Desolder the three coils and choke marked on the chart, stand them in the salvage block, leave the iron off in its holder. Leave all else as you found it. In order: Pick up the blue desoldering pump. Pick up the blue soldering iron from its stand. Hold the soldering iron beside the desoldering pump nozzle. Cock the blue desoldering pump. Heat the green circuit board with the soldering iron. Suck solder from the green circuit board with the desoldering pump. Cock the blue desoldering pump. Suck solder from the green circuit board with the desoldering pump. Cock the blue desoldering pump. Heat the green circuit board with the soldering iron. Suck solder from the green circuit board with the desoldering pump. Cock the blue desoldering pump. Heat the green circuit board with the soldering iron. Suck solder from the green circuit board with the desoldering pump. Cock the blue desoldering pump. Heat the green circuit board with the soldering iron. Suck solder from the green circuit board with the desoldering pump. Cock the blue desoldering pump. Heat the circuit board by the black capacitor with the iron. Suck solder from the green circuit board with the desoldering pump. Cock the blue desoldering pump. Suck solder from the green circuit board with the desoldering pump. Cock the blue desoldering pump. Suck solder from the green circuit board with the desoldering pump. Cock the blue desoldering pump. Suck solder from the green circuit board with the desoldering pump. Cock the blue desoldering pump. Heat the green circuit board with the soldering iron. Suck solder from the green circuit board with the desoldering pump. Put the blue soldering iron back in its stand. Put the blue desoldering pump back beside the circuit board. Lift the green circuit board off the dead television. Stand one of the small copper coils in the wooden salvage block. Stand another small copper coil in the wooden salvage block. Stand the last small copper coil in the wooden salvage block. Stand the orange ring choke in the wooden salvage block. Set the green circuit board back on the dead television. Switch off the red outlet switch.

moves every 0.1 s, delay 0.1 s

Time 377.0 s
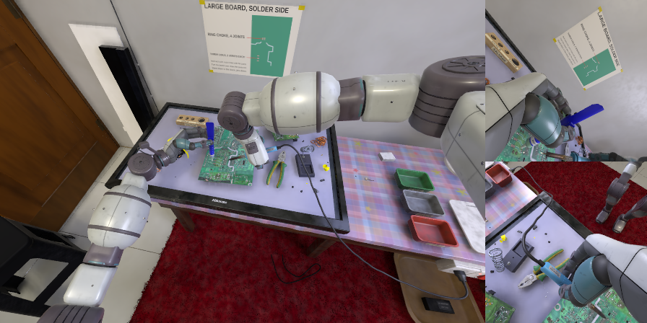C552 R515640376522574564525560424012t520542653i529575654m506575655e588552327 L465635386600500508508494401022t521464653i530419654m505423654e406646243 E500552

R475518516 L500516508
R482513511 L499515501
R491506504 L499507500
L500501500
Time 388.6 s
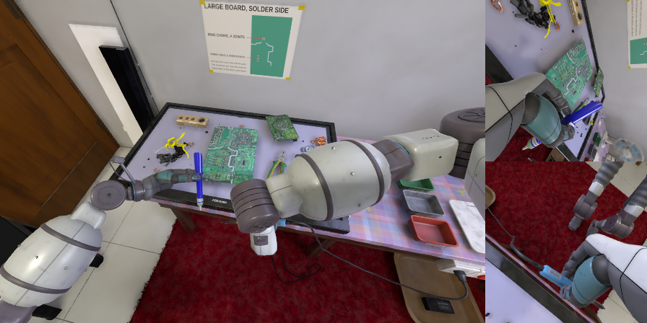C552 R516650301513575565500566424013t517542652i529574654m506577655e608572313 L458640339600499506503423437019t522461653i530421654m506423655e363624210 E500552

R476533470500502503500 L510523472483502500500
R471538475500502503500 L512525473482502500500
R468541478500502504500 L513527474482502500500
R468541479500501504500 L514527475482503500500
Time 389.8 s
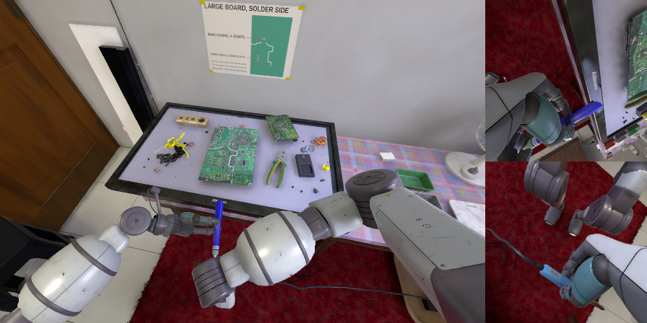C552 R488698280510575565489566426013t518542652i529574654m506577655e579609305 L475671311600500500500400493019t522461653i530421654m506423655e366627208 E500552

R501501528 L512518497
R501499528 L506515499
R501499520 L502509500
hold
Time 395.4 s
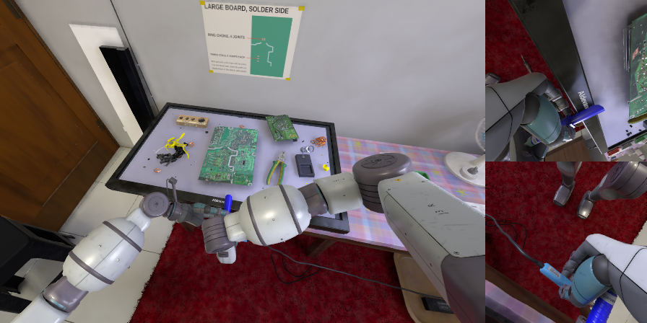C552 R488699312509572569491570429012t519542653i529575654m506576655e582598312 L480679324600500496500400499022t521464654i530421655m506423655e375633223 E500552

hold
hold
R502502500 L500500500
R502501490 L500500499
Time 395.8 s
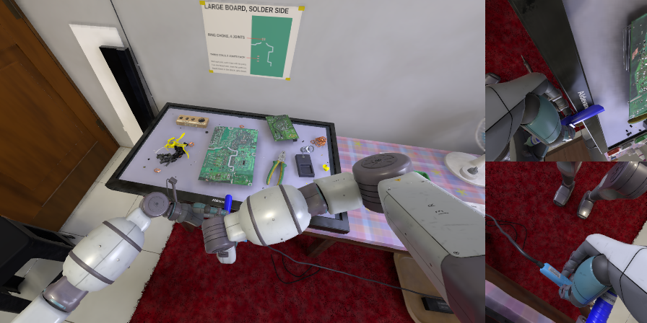C552 R488699312509572569491570429012t519542653i529575654m506576655e582599312 L480679324600500496500400499021t521463654i530421655m506423655e375633223 E500552

R502501480 L500500499
R501501476 L500500500
R500501467 L500499502t503495499
R501499463 L499495502
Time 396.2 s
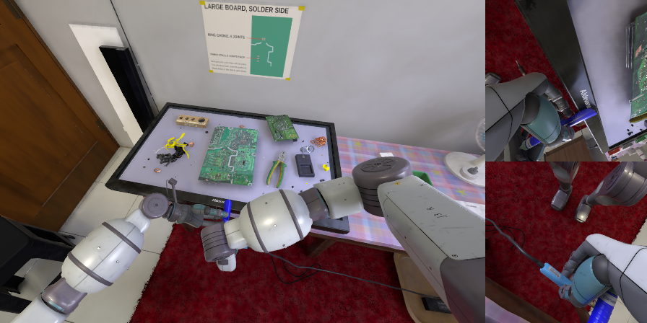C552 R488699302509574567490568427012t520542653i529575654m506576655e582602310 L480679323600500496500400499019t520463653i530424654m506421655e374633222 E500552

R507489463e505504496 L497484501t502495499i500502500m500503499
R514479469 L495472501
R521466484499499499500 L493465503502500500500m500503499
R526459498499498497500 L492466506504500500500m500504499
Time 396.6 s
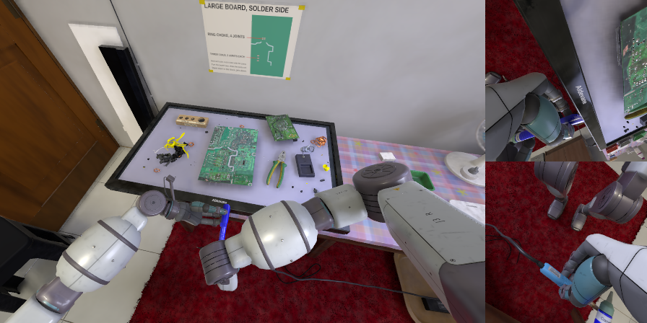C552 R492694289509575565489566426012t520542653i529575654m506576655e586601308 L478671323600500497500400499014t521459653i530426654m506424655e371630222 E500552

R528455509499498495500 L491470511510500500500
R528455511499498495500 L489473515516499500500
R528454512499498495500 L489474517520499500500i500501499
R529453513500498495500 L489474518521498500500
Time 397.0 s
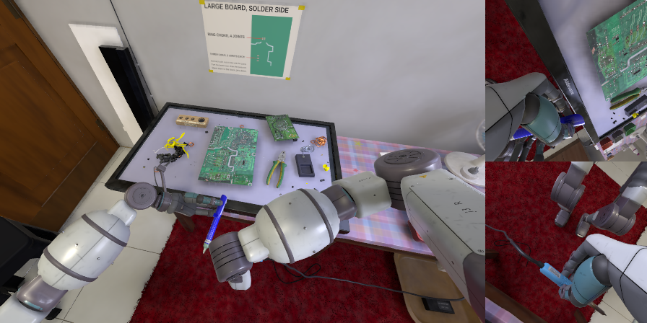C552 R503676291511575565496565424012t520542653i529575654m506575655e596588312 L474659328600501497501402483013t522459653i530426654m506425655e367627221 E500552

R529453514500497495500e521460508 L489474519520498500500i500501500
R527455515500497495500 L488475519520498500500
R523460520500498495500 L489476520520499500500
R519466526500498495500 L489477521520498500500t500497499
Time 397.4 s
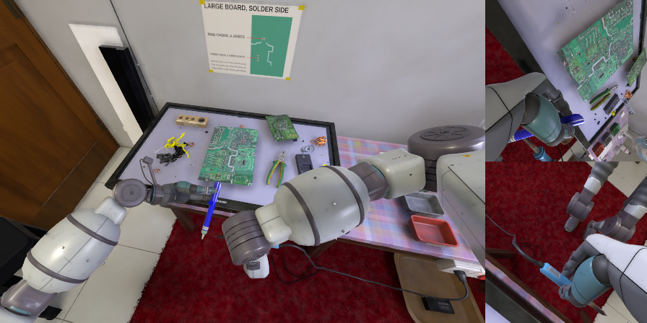C552 R514658297512575565502565424012t520542653i529575654m506575655e606573314 L470648336600503499502411455013t522459653i530427654m506425654e366626219 E500552

R512474536500498495500 L490479523520498500500
R506481545500498496500 L492482525520498500500
R501487551500499496500 L494486530521498500500
R499490554500498497500e495479507 L495489534521498500500t499498500m500503499
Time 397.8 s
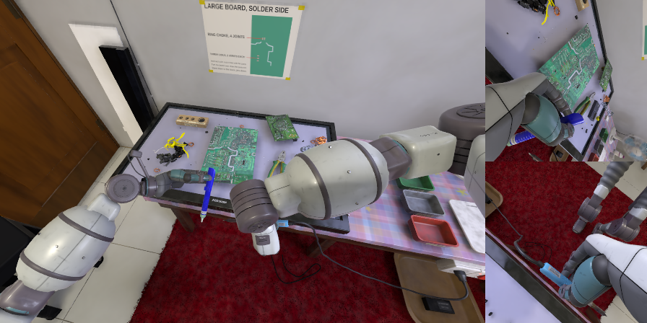C552 R519648312515575565508564424012t520542653i529575654m506575655e609562316 L466641346600503502504427432012t522458652i530427654m506425654e369629220 E500552

R497491555500498497500e492479509 L497492536520498500500
R498491555501498497500 L497494537520498500500
R498491555501498497500 L498495538520498500500
R498491554500498497500 L498495538520497500500m501503499
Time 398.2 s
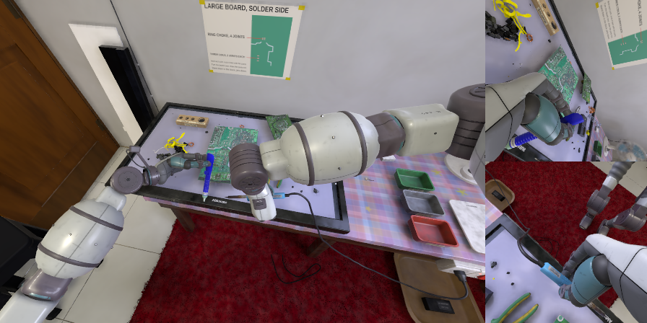C552 R518644334516574565513564424012t520542653i529575654m506575655e606556319 L465638360600503504505449414012t521458653i530427654m505426654e378635227 E500552

R497490555500498497500 L498494538520497500500i500501500
R498491554500498497500 L498495538520498500500
R497491555501498497500e485488509 L498495538520498500500m500502500
R497492554501498497500e482488510 L498496537520498500500t500497499i500502499
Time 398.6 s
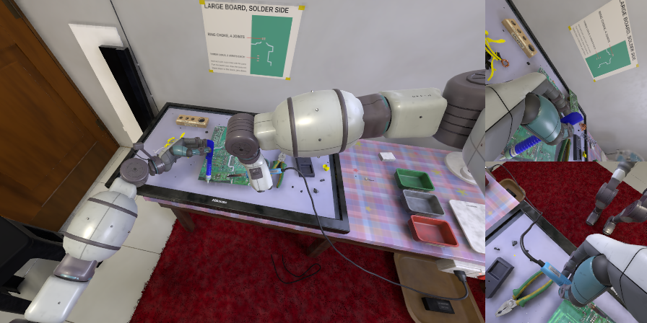C552 R517641356518574564517562424012t521542653i529575654m506575655e600552322 L464635376600502507507475403011t521459653i530427655m506428654e391641236 E500552

R494495549501498498500e479492510 L498499533518498500500
R490501542500498498500 L498503528515498500500
R484507532t502529488m501491496 L499511517510498500500m500501500
R480513523 L500518507
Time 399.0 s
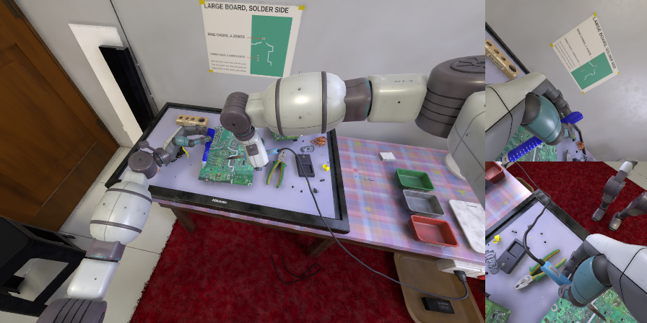C552 R515639373519574565520562424012t521542653i529575654m506574654e593550325 L463635387600500508508496400011t522458653i530427654m506428654e402644244 E500552

R478517517 L500514501
R478516514
R485511508
L500500500
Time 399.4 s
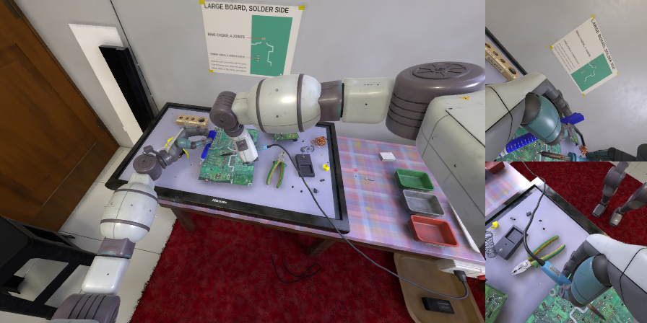C552 R506646382519574565521561424012t521542653i529575654m506574654e581555328 L463640389600500509509500400010t521458653i530428654m506428655e407646245 E500552

R500500500
hold
R500500500
hold
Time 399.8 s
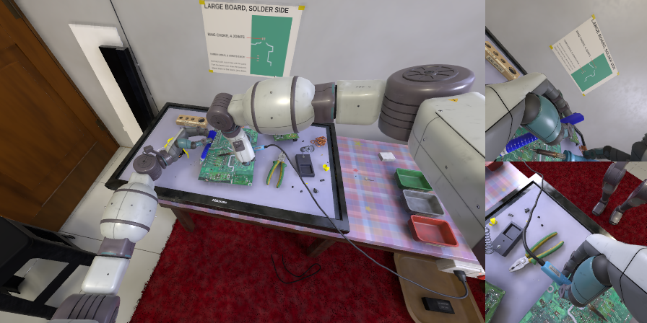C552 R505646382519573565521562424012t521542653i529575654m506574654e581555328 L463640390600500510510500400010t521458653i530428654m506427655e407646245 E500552

hold
L500500499
hold
hold
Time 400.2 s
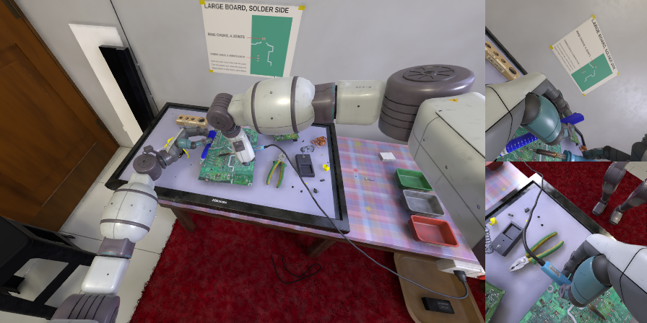C552 R505646382519573565521562424012t521542653i529575654m506574654e581555328 L463640389600500510510500400010t521458653i530428654m506427655e407646245 E500552

hold
R506488496
R511477492e516484498
R515469489e520479497 Li500501500m500502499
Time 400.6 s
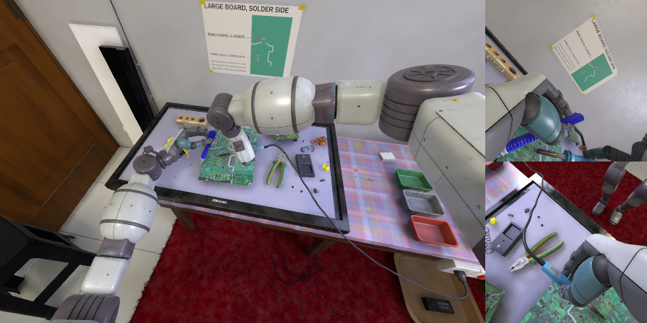C552 R507644381519573565521562424012t521542653i529575654m506575654e584553328 L463640389600500510510500400010t521458653i530428654m506427655e407646244 E500552

R515470488
R515470489t501529489m500491496
R514473490 L500500500
R509482493
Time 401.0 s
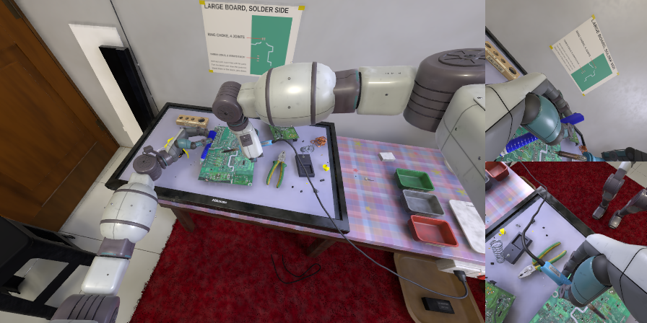C552 R512632377519573566521562425012t520542653i529575654m506575654e592546326 L463640389600500510510500400010t521458653i530428654m506428654e407646245 E500552

hold
hold
hold
hold
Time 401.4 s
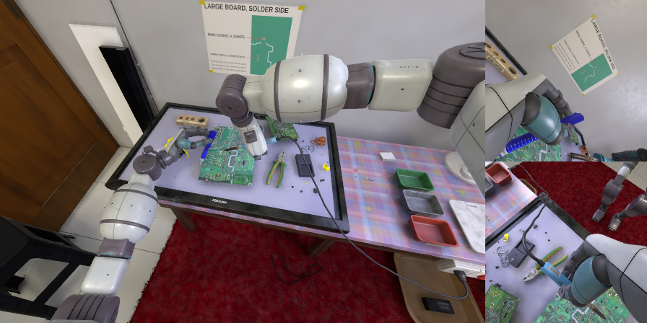C552 R514629375519573565521562424012t520542653i529575654m506575654e593545326 L463640389600500510510500400010t521458653i530428654m506428654e407646245 E500552

R500499500 L497498500t500496500i500502500m500503499
L495497501t500495499m500503498
L492496501i500502499
L491497501t501493498i500503499m500504498
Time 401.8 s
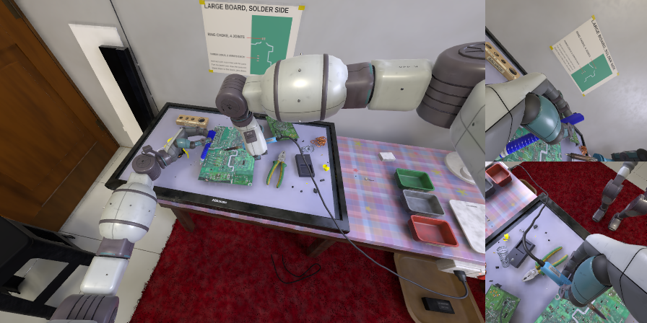C552 R514629375519573565521562424012t520542653i529575654m506575654e593545326 L462639389600500510510500400009t521458653i530428654m506428654e406645245 E500552

L484495498500501503500m500504499
L477495495500502505500
L471495491500502508500i500503499
L471499488499502509500
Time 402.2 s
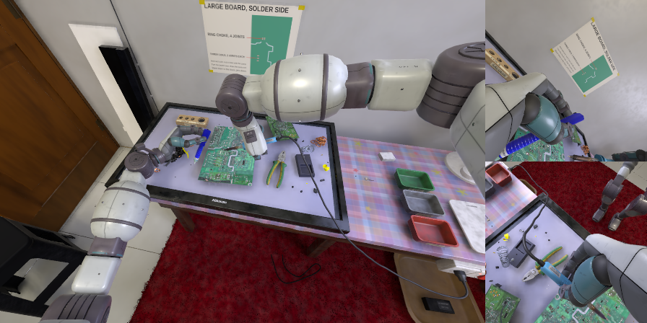C552 R514629375519573565521562424012t520542653i529575654m506575654e593545326 L455637388600504508508500400009t521458653i530428654m506428654e399643244 E500552

L473504485499503512500
L475509483499504515500
L475512481499504516500
Rt500529488 L475512480500504516500
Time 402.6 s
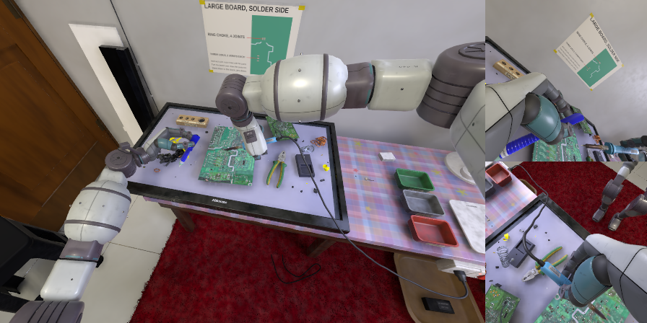C552 R514629375519573565521562424012t520542653i529575654m506575654e593545326 L444640382597522504504500400009t521458653i530429654m506428654e385637240 E500552

L476513479500504517500
L477512480499504517500e465479488
L476512481499504517500
L478512482499504515500
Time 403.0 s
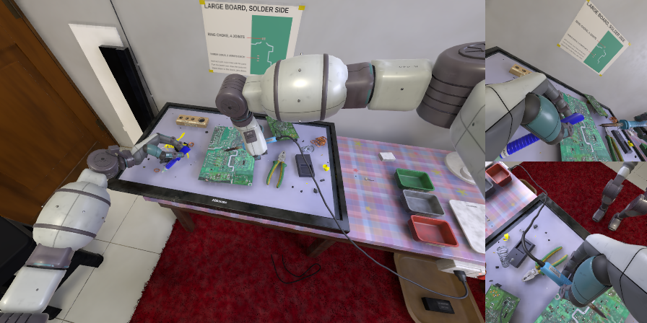C552 R514629375519573565521562424012t520542653i529575654m506575655e593545326 L435646374591541500500500400009t521458653i530429654m506428654e375632235 E500552

L485507488500503510500
hold
hold
hold
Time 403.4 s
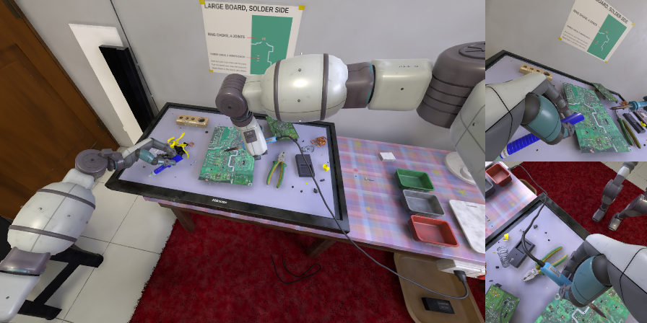C552 R514629375519573565521562424012t520542653i529575654m506575655e593545326 L428649369584554496496499400009t521458653i530429654m506428654e368626232 E500552

hold
L503509500499500507500
L506518501499501514500
L507523501499501519500
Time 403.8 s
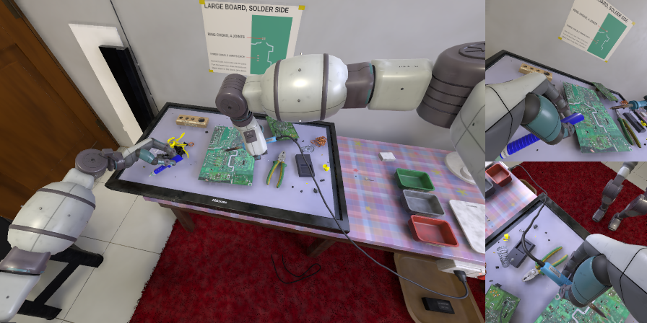C552 R514629375519573565521562424012t519542653i529575654m506575655e593545326 L429652369581559495496498400009t521458653i530429654m506428654e367625234 E500552

L507523501499501519500
L507523501499501519500
L507523501500501518500
L508523501500501519500
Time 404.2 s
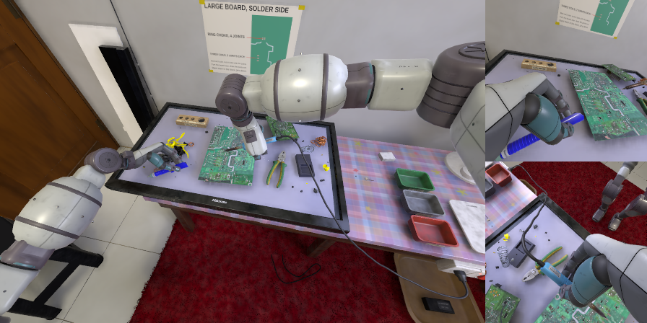C552 R514629375519573565521562424012t519542653i529575654m506575655e593545326 L431662370563577493495495400009t521458653i530429654m506428654e365622238 E500552

L508522500500501518500t500494498
L505516501500500512500
L502512501500500506500
L500509500
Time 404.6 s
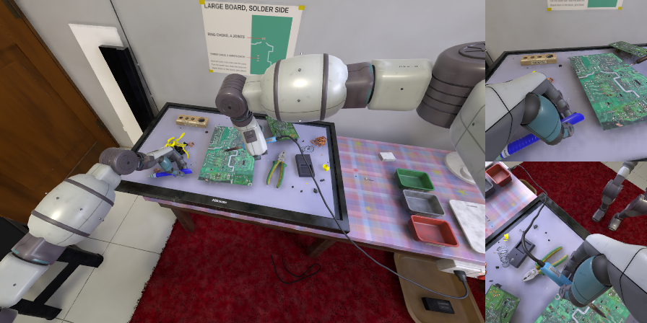C552 R514629375519573565521562424012t519542653i529575654m506575655e593545326 L432670370547588492495494400009t521458653i530429654m506428654e366622240 E500552

L500507500
L500505499
L500502500
hold
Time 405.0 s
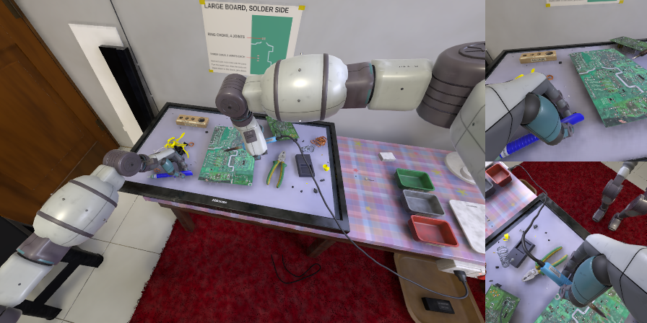C552 R514629375519573565521562424012t519542653i529575654m506575655e593545326 L433673370546589492495494400009t521458653i530429654m506429654e367623240 E500552

hold
Lt500497499i500501500m500502499
Lt500499500i500501500m500500501
Lt500501500i500499500m500499500
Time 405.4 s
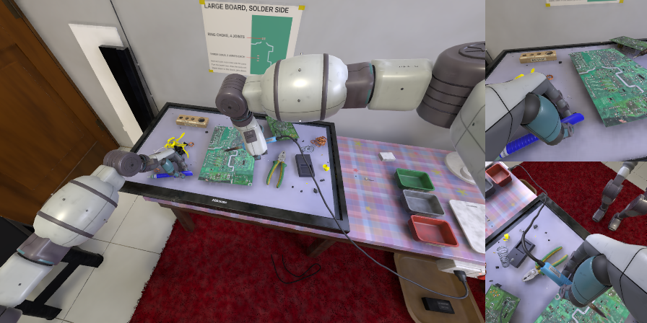C552 R514629375519573565521562424012t519542653i529575654m506575655e593545326 L433673370546589492495494400009t521458653i530429654m506428654e367623240 E500552

hold
Lt500501500i500498500m500499500
Lt500501500m500498500
Lt500505500i500495500m500495500
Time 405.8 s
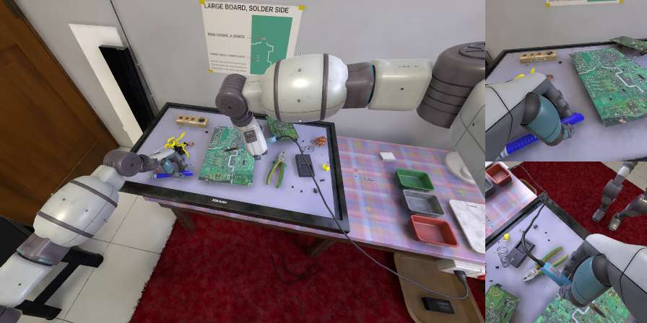C552 R514629375519573565521562424012t519542653i529575654m506575655e593545326 L433673370546589492495494400012t521460653i530427654m506427655e367623240 E500552

Lt500508500i500491500m500490500
Lt500511500i500488500m500488500
Lt500510500i500489500m500489500
Lt500506500
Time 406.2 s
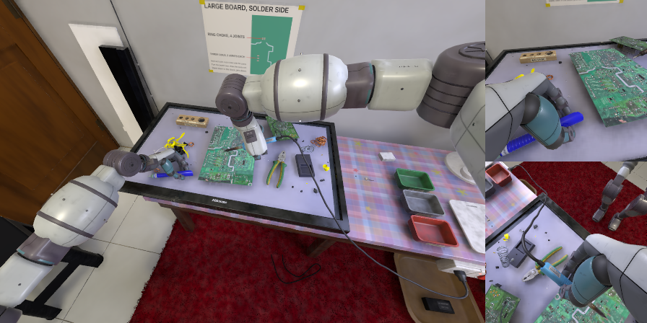C552 R514629375519573565521562424012t519542653i529575654m506575655e593545326 L432673370546589492495494400030t521468653i530418654m506417655e367623240 E500552

hold
hold
hold
hold
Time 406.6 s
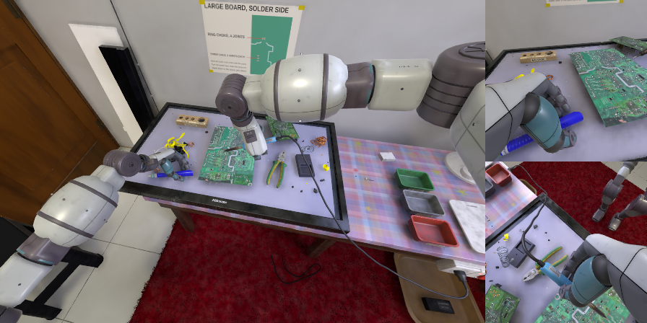C552 R514629375519573565521562424012t519542653i529575654m506575655e593545326 L432673370546589492495494400042t521473653i530411654m505411655e367623240 E500552

hold
L501491499499499506500
L500483499499498512500
L496482501499497516500
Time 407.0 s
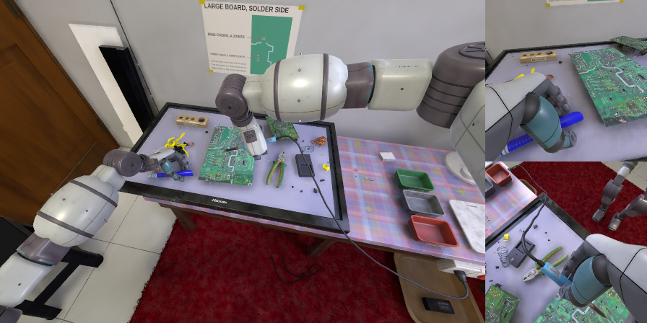C552 R514629375519573565521562424012t519542653i529575654m506575655e593545326 L433672370544590492495493400042t521473653i530411654m506411655e367623240 E500552

L491490501499496518500
L487496501499496519500
L486499501498496520500
L486502502498496518500
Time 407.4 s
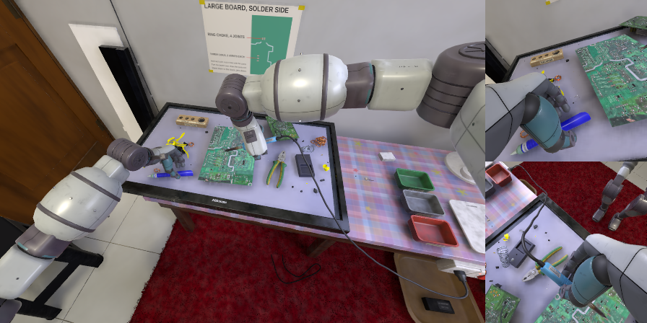C552 R514629375519573565521562424012t519542653i529575654m506575655e593545326 L427668370519598493503492400042t521473653i530411654m506411655e366620246 E500552

L489505501499497515500
L493510501499498510500
L497513500
L500514500
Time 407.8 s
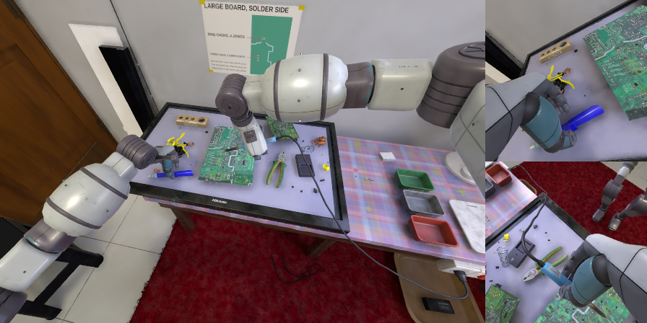C552 R514629375519573565521562424012t519542653i529575654m506575655e593545326 L423670370502600492508491401042t521473653i530411654m506411655e367621248 E500552

L500512500
L500508500
hold
hold
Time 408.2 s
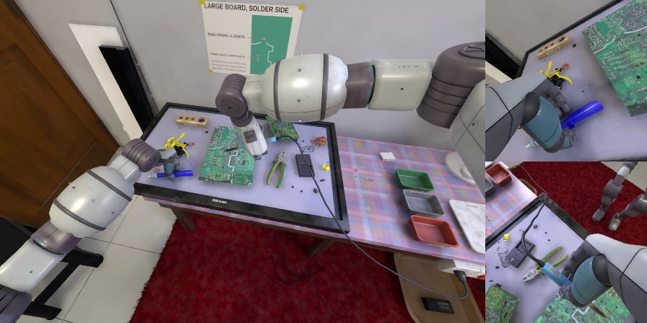C552 R514629375519573565521562424012t519542653i529575654m506575655e593545326 L423675370501600491509491401042t521473653i530411654m506411655e368622248 E500552

hold
hold
Lt500498500m500502500
Lt500495500i500504500m500505500
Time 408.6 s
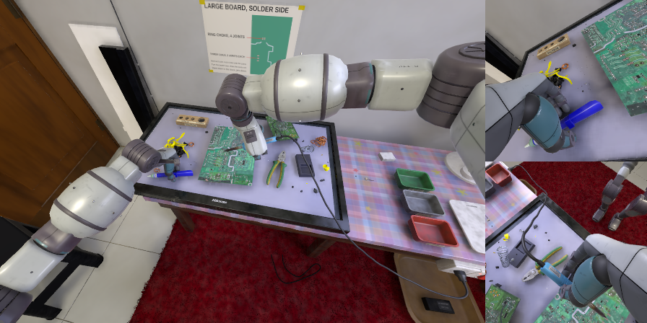C552 R514629375519573565521562424012t519542653i529575654m506575655e593545326 L423675370501600491509491401042t521473653i530411654m506411655e368622248 E500552

Lm500505500
Lt500496500m500505499
Lt500496500i500503500m500505500
Li500503500m500505500
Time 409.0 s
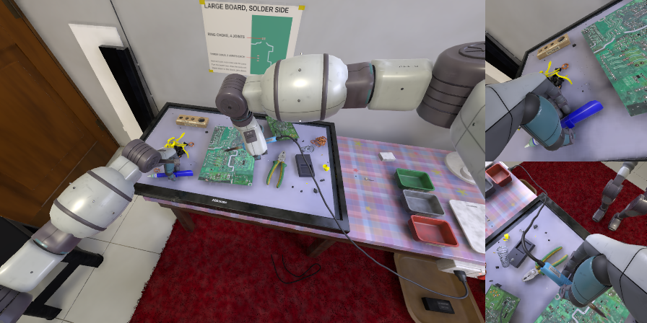C552 R514629375519573565521562424012t519542653i529575654m506575655e593545326 L423674370501600491509491401032t521468653i530415654m506417654e368622248 E500552

Lt500497500i500503500m500505500
Lt500496500i500503500m500505500
Li500503500m500505500
Lt500501500i500503500m501500500
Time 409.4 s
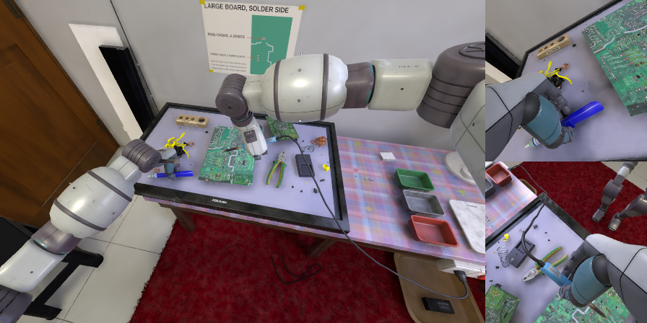C552 R514629375519573565521562424012t519542653i529575654m506575655e593545326 L423674370501600491509491401023t521464653i530419654m506423655e368622248 E500552

Li500503501m500499500
Li500504501
Lt500499500i501500500m500501500
Lt501494499i500502499m500503499
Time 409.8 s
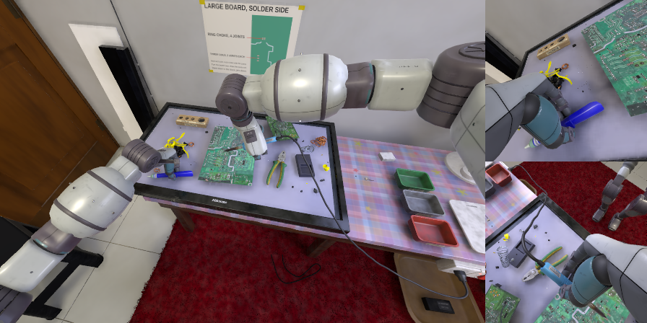C552 R514629375519573565521562424012t519542653i529575654m506575655e593545326 L423674370501600491509491401023t521466653i530422655m506422655e368622248 E500552

Lt501493499
Li500503499m500503499
Lt500494499i500504499
hold
